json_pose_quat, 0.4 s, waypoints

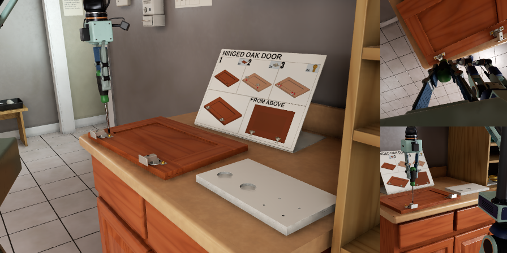R 293 465 196, 1 -2 -100, 30 -95 2, 31. Base. Camera 319 -657 378, 20 93 -29, 98 -22 -3
{"arm": {"position": [0.293, 0.465, 0.196], "rotation": [0.012, 0.988, 0.153, 0.004], "gripper": 0.031}, "base": [0.000, 0.000, 0.000]}

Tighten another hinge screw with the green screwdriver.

{"arm": {"position": [0.294, 0.465, 0.197], "rotation": [0.009, 0.969, 0.247, 0.001], "gripper": 0.022}}
